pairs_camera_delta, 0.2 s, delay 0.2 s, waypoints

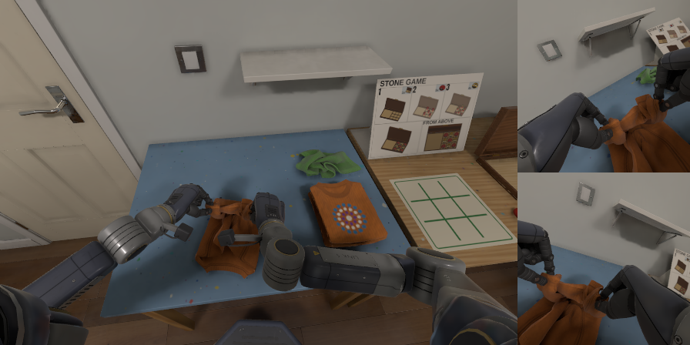R -14 108 612, -28 29 92, 14 -93 33, 0, tips 16 37 126, 17 51 125, 7 45 63, -10 43 56, -22 42 51. L -140 95 624, 39 36 85, -14 93 -33, 0, tips 16 -35 125, 16 -54 126, 7 -45 63, -10 -43 56, -22 -42 51. Base. Camera 1459, 0 -64 -77

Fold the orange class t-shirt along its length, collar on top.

R: position x=-7 y=+50 z=+5 rotation rx=-0.1 ry=+0.0 rz=-0.1 thumb thumb_x=+1 thumb_y=+20 thumb_z=-7 index index_x=+3 index_y=-16 index_z=-7 middle middle_x=+0 middle_y=+0 middle_z=+0 ring ring_x=+0 ring_y=+0 ring_z=+0 little little_x=+1 little_y=-1 little_z=+0 | L: position x=-7 y=+48 z=+5 rotation rx=-0.1 ry=+0.1 rz=+0.1 thumb thumb_x=+1 thumb_y=-17 thumb_z=-6 index index_x=+3 index_y=+18 index_z=-7 middle middle_x=+0 middle_y=+0 middle_z=+0 ring ring_x=+0 ring_y=+0 ring_z=+0 little little_x=+1 little_y=+0 little_z=+0 | base forward=+0 left=+0 turn_left=+0.0
